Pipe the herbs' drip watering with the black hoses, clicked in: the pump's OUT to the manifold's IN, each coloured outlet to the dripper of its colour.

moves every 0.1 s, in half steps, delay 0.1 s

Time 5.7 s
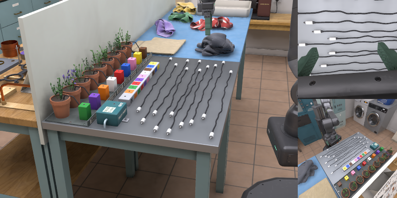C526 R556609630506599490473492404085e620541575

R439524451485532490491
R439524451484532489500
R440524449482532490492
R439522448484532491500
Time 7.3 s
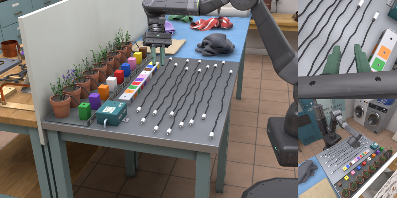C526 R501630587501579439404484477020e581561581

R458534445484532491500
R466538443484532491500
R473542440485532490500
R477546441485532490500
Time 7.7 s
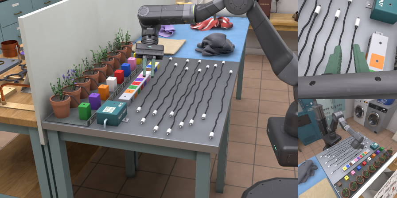C526 R492638575491572431400491503020e577563579

R480546440485530490500
R484544443487526494500
R488540450491518496500
R493522471495510497500
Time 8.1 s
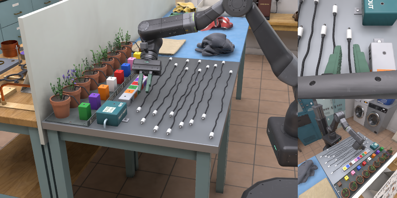C526 R488648563481565427403499524020e575564576

hold
R503498499
hold
R501500496
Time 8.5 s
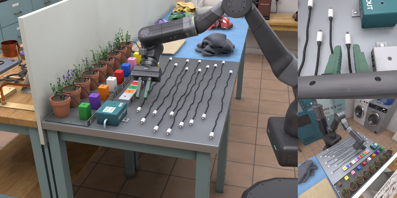C526 R487650560480564426404500527020e575564575

R493512475
R486524457502498501500
R488532458
R494532469
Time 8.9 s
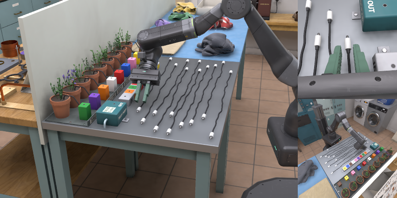C526 R485654554480565426403500526020e572566572

R497522483
R499508494
R500502500
R502502501499500502480
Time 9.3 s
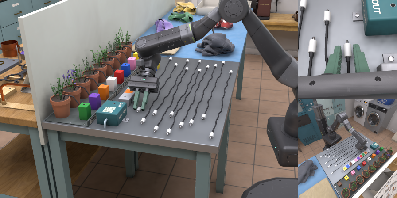C526 R484658551480565426403500526020e571567571

hold
hold
hold
hold
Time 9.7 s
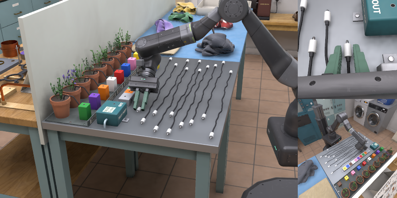C526 R484658551480564426403499525012e571568572

hold
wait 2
R502468501508494503500
R504438505516488509500
R509442511523484513500
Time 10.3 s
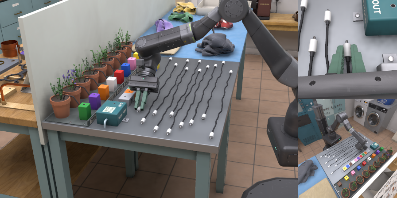C526 R484654552481566428403497522012e574565570

R512472518525480513500
R508486520525480513500
R507488522526480515500
R509488523526478515500
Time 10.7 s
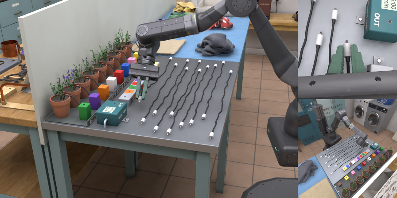C526 R486647555483577438401484507012e578561568

R509488523527478514500
R509488523527480514500
R510488521529480515500
R510488521526478515500
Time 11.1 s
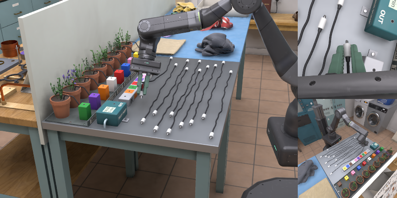C526 R487645561483586452404474487012e581558565

R507486522526478515500
R506486523527480514500
R507488522527480514500
R507486522527480514500
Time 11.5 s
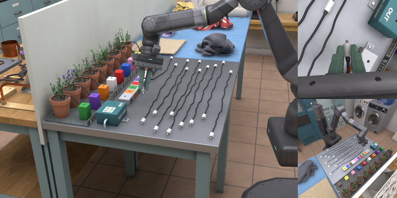C526 R489642565480592467411469466012e586555563

R506486523526480515500
R506486523526478515500
R507486522529478515500
R505486521529480515500
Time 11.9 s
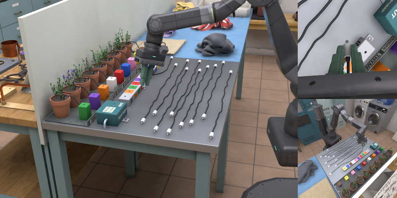C526 R490640571473595482422468446012e591551561

R502488521526480515500
R498492521526480515500
R492494519526480515500
R487498515527478514500
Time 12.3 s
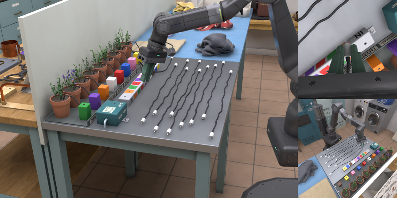C526 R489638575464593496436473429012e595549559

R483502515527478514500
R478506514526480515500
R474510514526480515500
R472512512526480515500
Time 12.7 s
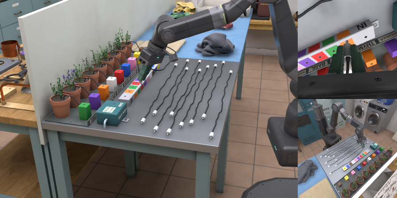C526 R485639578454589508451482415012e594549558

R473510511526480515500
R473510511526480515500
R473510511524480514500
R475518507518486510500
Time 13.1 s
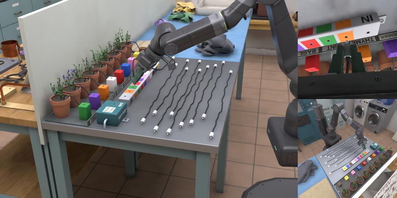C526 R478642581443581516466495406012e591551558

R481522506508494506500
R488514504503498502500
hold
hold
